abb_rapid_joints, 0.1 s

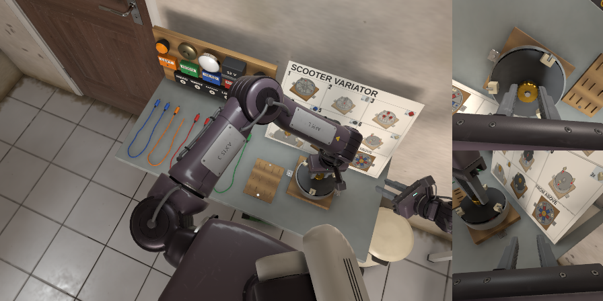R joints 80 66 -109 95 -22 22 -121, 540 -208 117, 32 69 -66, 91 -42 0, 29. L joints 105 -4 -133 81 -48 21 -149, 490 -19 86, 0 0 -100, -55 83 0, 32. Torso joints 794. Base. Camera 28 48 1093, 35 22 -91, 50 -86 -1
T_ROB_R: MoveAbsJ [80.3,66.3,-108.9,95.4,-21.9,22.2,-121.1], vmax, fine, tool0;
T_ROB_R: g_MoveTo 29.3;
T_ROB_L: MoveAbsJ [104.7,-4.2,-132.9,80.7,-48.4,20.8,-149.3], vmax, fine, tool0;
T_ROB_L: g_MoveTo 32.4;
Set_torso [794.3];
Set_base [0.0,0.0,0.0];

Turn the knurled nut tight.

T_ROB_L: MoveAbsJ [104.7,-4.2,-132.9,80.5,-48.5,20.9,-149.2], vmax, fine, tool0;
T_ROB_L: g_MoveTo 43.4;
